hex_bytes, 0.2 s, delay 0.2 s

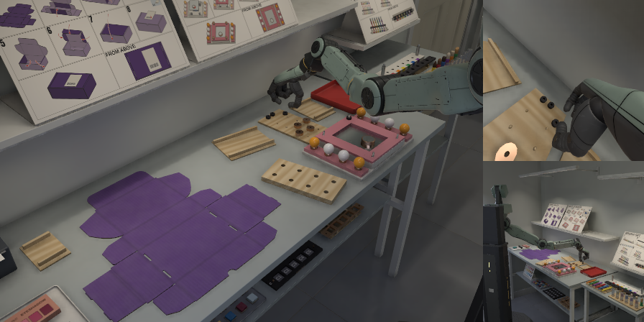R 139 783 1481, -1 100 1, -82 -2 57, 14, tips 22 33 129, 24 79 130, 8 52 89, -13 48 80. Base. Camera 1623, -1 57 82, 100 2 0

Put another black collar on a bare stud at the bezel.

7FD80088E800800800E06800800800800800800800800800800800800800800800
